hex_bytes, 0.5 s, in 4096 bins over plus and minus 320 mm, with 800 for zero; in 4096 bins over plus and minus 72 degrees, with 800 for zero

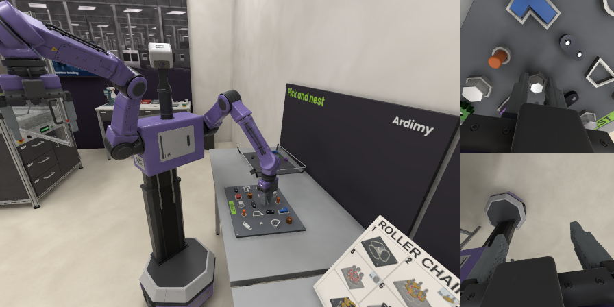R -434 146 479, 0 100 0, -71 0 -70, 94. L 184 603 842, 0 100 0, -78 0 -63, 27. Base. Camera 1515, 1 39 92, 100 -1 0

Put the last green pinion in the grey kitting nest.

8008008008008008000007A177B711800800800B65800800800
